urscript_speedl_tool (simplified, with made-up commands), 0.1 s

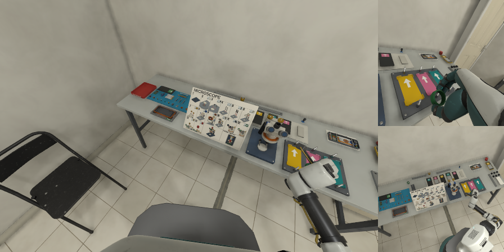R 567 606 274, 21 92 33, 94 -27 18, 32, tips 15 23 124, 23 69 125, 6 69 125, -10 41 59, -21 41 53. Base. Camera 784, 0 76 65, 100 0 0

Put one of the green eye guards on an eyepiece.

speedl(in_tool([0.004, 0.002, 0.005, 0.00, 0.00, 0.00]), a=5)
rq_move(211)
set_thumb([0.000, 0.000, 0.000])
set_index([0.000, 0.000, 0.000])
set_middle([0.000, 0.000, 0.000])
set_ring([0.000, 0.000, 0.000])
set_little([0.000, 0.000, 0.000])
set_base([-0.058, 0.071, 0.02])
